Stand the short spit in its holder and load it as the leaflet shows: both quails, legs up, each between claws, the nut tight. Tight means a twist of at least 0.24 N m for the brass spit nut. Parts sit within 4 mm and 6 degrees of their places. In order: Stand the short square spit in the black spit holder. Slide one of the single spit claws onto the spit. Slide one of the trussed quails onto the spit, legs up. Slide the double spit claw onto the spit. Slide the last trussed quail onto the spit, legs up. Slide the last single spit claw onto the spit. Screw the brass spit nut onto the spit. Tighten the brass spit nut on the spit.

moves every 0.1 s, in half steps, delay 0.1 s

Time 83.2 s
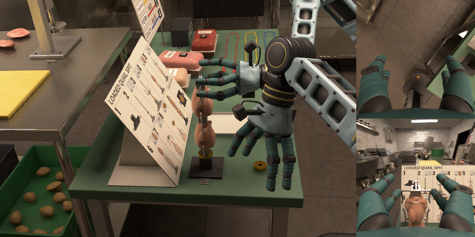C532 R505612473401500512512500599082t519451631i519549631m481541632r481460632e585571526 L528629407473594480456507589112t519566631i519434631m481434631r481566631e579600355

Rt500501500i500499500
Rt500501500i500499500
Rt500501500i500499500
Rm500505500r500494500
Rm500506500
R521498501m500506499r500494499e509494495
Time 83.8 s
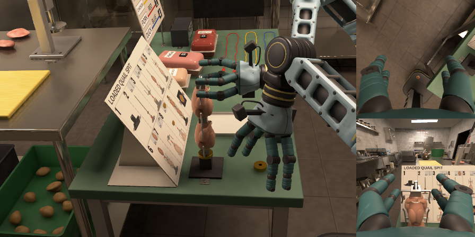C532 R505612473401500512512500599081t519451631i519549631m481544632r481456632e585571526 L528629407473594480456507589112t519566631i519434631m481434631r481566631e579600355

R552498497e517484496
R585506491501500492500e526478500
R608522487504500476500e526478507
R606544489509498454500i500501500
R586562492516496431500
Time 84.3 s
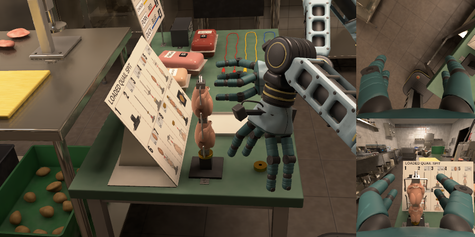C532 R521615471401511511511497599081t519451631i519549631m481549631r481451631e590568527 L528629407473594480456507589112t519566631i519434631m481434631r481566631e579600355

R563574495519492415500
R545582495519488405500
R536586494517482404500
R531588493513478402500
R529588495510476404500
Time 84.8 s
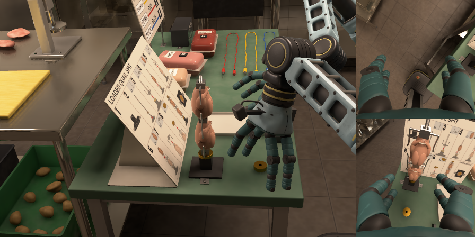C532 R531633470425565509495480598082t519451631i519549631m481549631r481451631e585572536 L528629407473594480456507589112t519566631i519434631m481434631r481566631e579600355

R527590496507474404500
R526588497503472408500
R524588498498470409500
R523586497496472418500
R524584498494476433500
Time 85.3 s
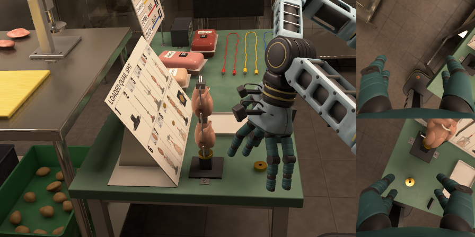C532 R537653469480598503466490593082t519451631i519549631m481549631r481451631e573589539 L528629407473594480456507589112t519566631i519434631m481434631r481566631e579600355

R522570498495482455500
R514542499496490475500
hold
R506504501
hold
